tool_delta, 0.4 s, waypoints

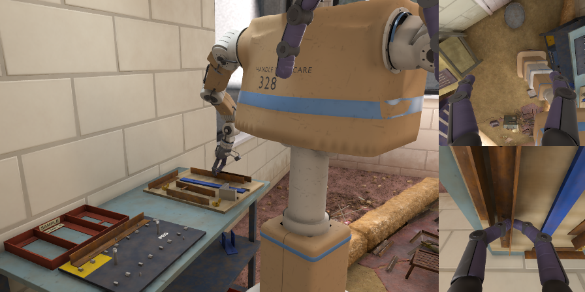R -20 507 1469, -30 93 19, -54 0 -84, 0, tips 0 -6 145, 0 7 146. L 116 4 298, 0 100 0, -64 0 77, 126, tips 0 75 146, 0 -74 147. Base. Camera 1391, 0 25 97, 100 1 0

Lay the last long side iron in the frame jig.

R470522455501500500500t500527482i500459467 L501500500500500500500 B500500501
